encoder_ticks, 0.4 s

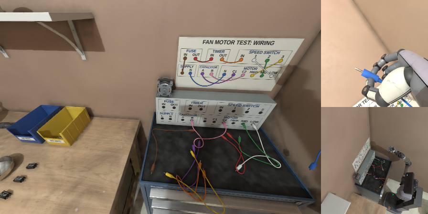R joints 159 91 79 114 61 47 -67, 416 -338 1543, 83 54 14, 47 -82 34, 2, tips 15 28 90, 17 47 91, 5 38 53, -8 36 47. Torso joints 844. Base. Head 6 38. Camera 136 6 1530, 79 8 -61, 10 -100 0
3862,3087,2949,3345,2742,2585,1290,2,15,28,90,17,47,91,5,38,53,-8,36,47,844,0,0,2048,2113,2479

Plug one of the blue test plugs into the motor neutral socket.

3880,3094,2971,3319,2712,2822,1222,0,18,42,83,18,35,84,5,38,53,-8,35,48,844,0,0,2048,2112,2479
